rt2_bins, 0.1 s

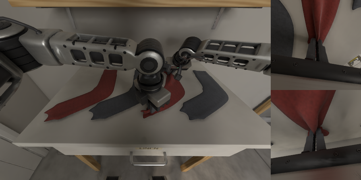R 608 -200 817, 58 -1 -81, 1 100 0, 4. L 349 -61 815, 10 -15 -98, -84 -55 0, 4. Base. Head 0 41. Camera 123 0 1105, 75 0 -66, 0 -100 0

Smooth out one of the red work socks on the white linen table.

0 128 128 128 128 128 128 244 128 128 128 128 128 128 245 128 128 128 128 128
